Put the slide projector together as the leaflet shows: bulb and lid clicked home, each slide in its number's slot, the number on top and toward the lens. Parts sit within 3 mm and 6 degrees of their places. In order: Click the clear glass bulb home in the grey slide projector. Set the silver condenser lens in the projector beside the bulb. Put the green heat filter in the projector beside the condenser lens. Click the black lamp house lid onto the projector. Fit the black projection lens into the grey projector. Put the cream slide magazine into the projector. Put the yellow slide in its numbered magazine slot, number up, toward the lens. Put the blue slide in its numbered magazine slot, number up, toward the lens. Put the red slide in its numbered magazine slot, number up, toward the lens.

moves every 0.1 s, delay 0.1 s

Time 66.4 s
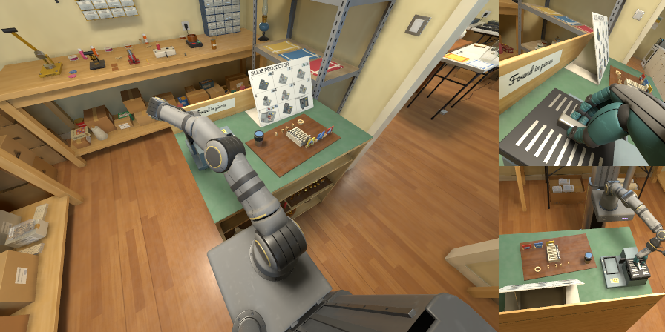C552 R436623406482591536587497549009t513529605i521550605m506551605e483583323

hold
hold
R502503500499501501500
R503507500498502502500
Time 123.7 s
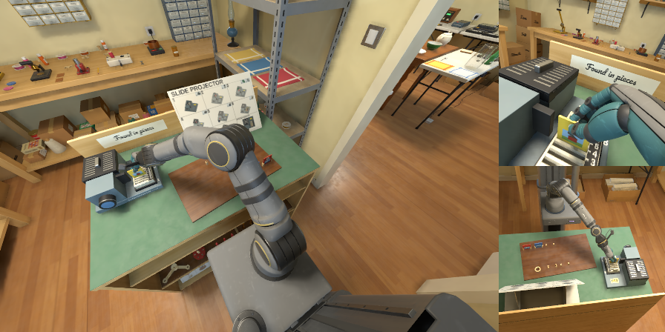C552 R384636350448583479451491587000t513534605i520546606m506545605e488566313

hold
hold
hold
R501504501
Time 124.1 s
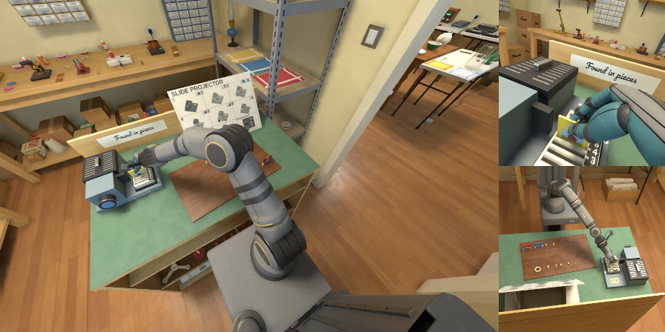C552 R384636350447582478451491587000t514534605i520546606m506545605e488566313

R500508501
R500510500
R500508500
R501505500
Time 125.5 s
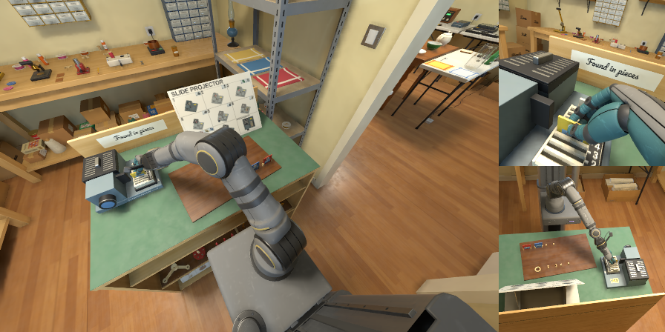C552 R384640350447582478451491587002t514532605i520547606m506546606e484566309

Rt500495500i500504500m500505500
Rt499496500
hold
hold
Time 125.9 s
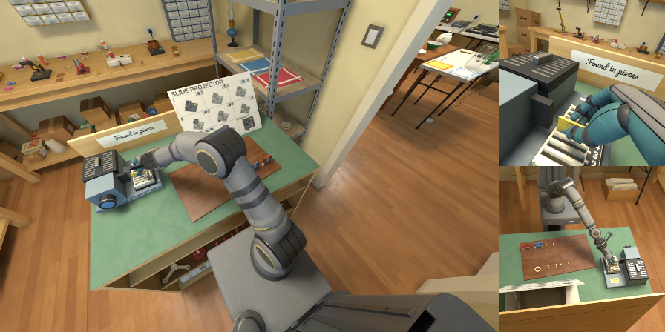C552 R384640350447582478451491587011t514528605i520551606m506551606e484566309

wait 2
R502496501e508501508
R505488503e518500516
R510478505e528498520
R515468506e533495518
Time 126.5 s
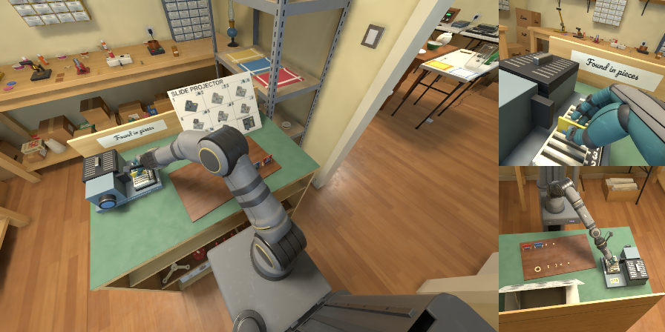C552 R384639350448582479451491587013t513527605i520552606m506552606e486566311

R516464506t500497500i500503500m500503500e533494514
R515466506e529494510
R511475505e521496507
R507486503e512498504
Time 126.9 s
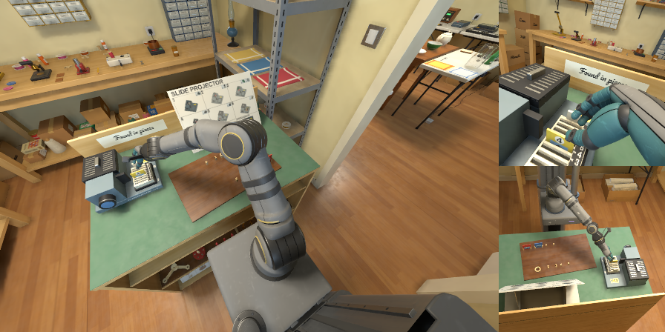C552 R389628352447582479451491587016t513525605i520554606m506554606e497564316

hold
hold
hold
R507495501
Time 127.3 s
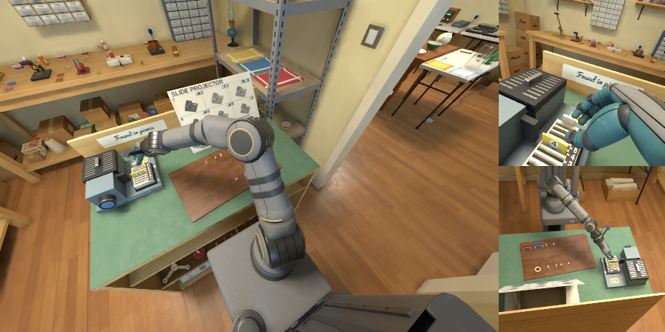C552 R391625353447582478451491587018t513524605i520555606m506555606e500563317

R517492503
R535492506499499500500
R550498509
R561502511499498499500
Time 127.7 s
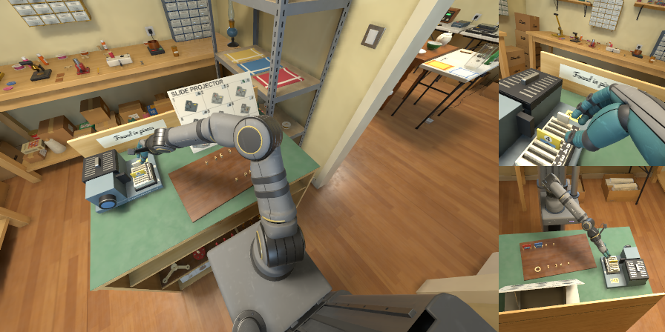C552 R397623354447582478451492587018t513524605i520555606m506555606e504561317

R566504512499498499500
R567504512498498499500e566509507
R568504512e569517508
R568503512498498500500e571525506
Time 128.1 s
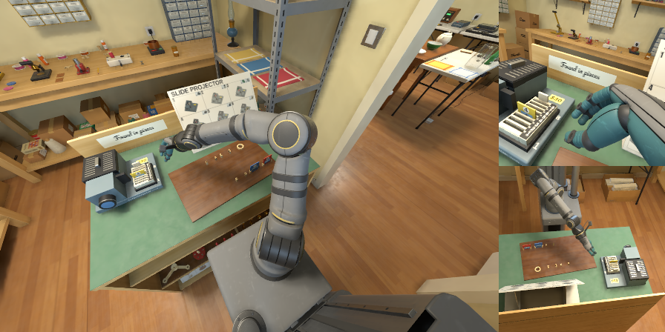C552 R419624358448582476449493586019t513524605i520555606m506555606e522560317

R568503511499498499500e571530501
R568503511499497499500e569536496
R568503511e566540491
R568504512498498500500e561543487
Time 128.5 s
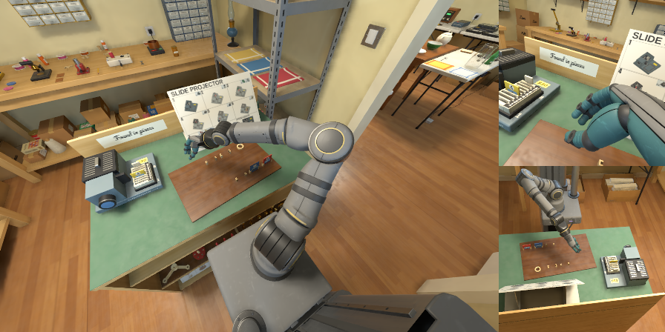C552 R442625361450582474448494585019t513524605i520555606m506555606e545568317

R568504512498498499500e555544482
R568504512498498499500
R568504512498497499500
R568504512
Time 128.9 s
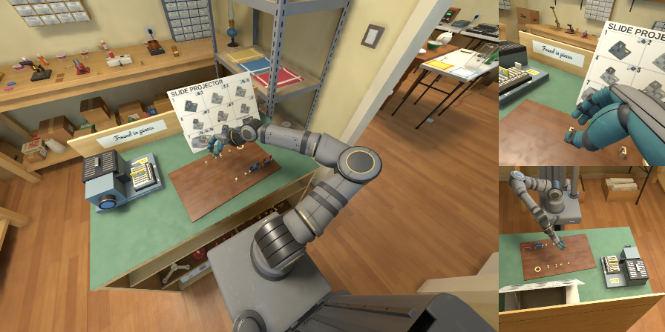C552 R465626365450582472446496584019t513524605i520555606m506555606e565582311

R568505512498498499500
R567504511498498499500
R567504511498498499500e518529478
R567504511498497499500e514526481
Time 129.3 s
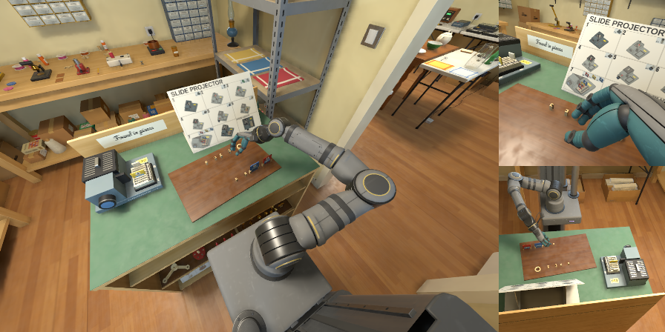C552 R487628368451582470444497583019t513524605i520555606m506555606e575594302

R566506511e511523483
R559509509498498499500e507517488
R547512506e505514491
R525517500499499499500e503510494
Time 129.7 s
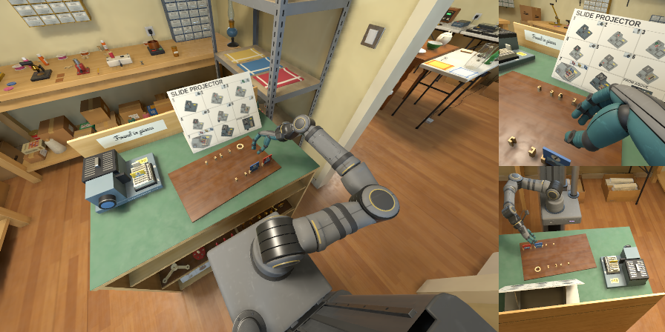C552 R509630372452582468442499582019t513524605i520555606m506555606e579602296

R506520496499499499500e502508496
R496516495e501506498
hold
hold
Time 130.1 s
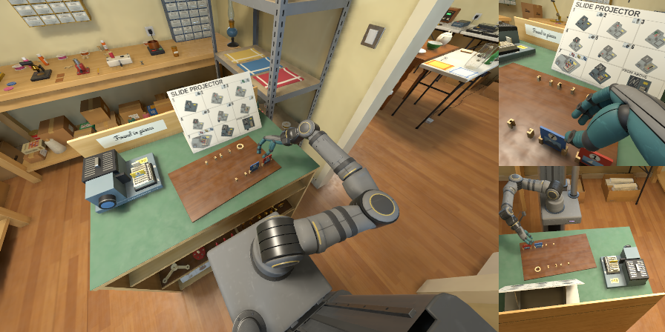C552 R512635370453582466442500581019t513524605i520555606m506555606e580605294

hold
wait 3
R498500500
hold
hold
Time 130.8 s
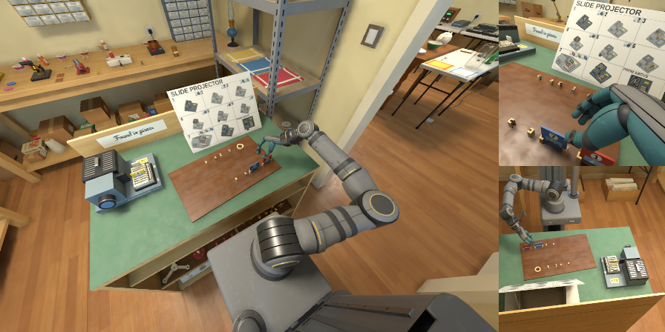C552 R512635370453582466441500581019t513524605i520555606m506555606e580606294

hold
R495508497
R491515494
R489520492
R490518493
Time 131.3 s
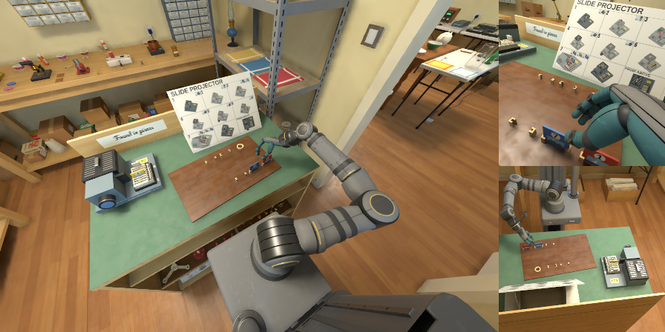C552 R511638369453582466442500581019t513524605i520555606m506555606e580606294

R491516494
R491514495
R491514495
R492513495
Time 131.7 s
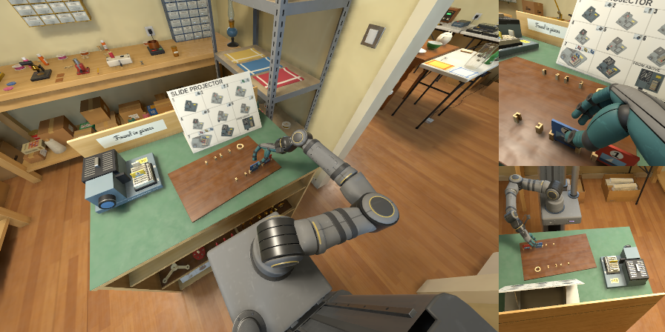C552 R507643367453582466441500581019t513524605i520555606m506555606e581607293

R495509496
R497504498
hold
Rt500505500i500496500m500496500
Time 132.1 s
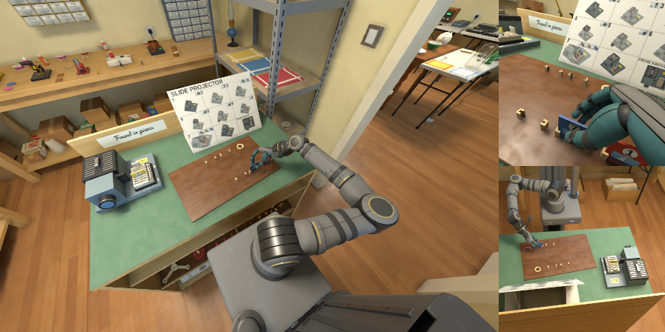C552 R506647365453582466442500581019t513524605i520555606m506555606e581608292

Rt500507500i500494500m500494500
Rt500507500i500494500m500494500
Rt500507499i499493499m500494499
Rt500506499i499493499m500494499
